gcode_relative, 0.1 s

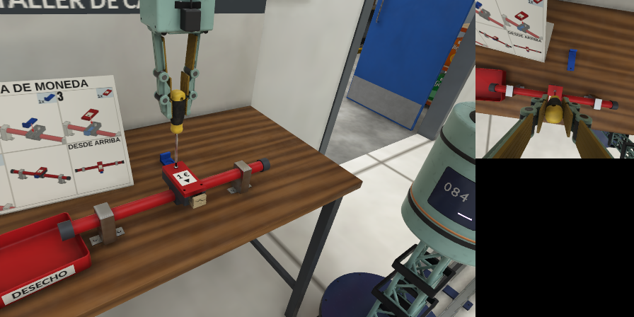R 665 -466 1105, 0 0 -100, -100 0 0, 32. Base. Camera 980 128 1420, -55 -63 -55, -80 59 12

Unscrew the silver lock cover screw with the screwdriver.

G91 G1 X0.3 Y0.3 Z-1.0 A0.0 B-0.1 C9.3 S0.0
